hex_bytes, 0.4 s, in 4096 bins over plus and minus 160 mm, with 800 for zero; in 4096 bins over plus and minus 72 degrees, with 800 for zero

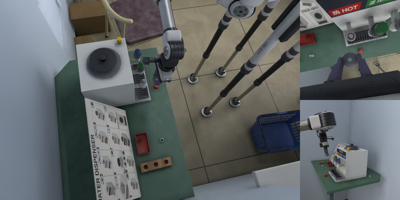R 77 916 445, -20 98 -4, -21 -1 98, 36. Base. Camera 1121, 5 94 35, 100 -5 0

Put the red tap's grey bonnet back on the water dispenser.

AAC8A078B800800800C3A800800800
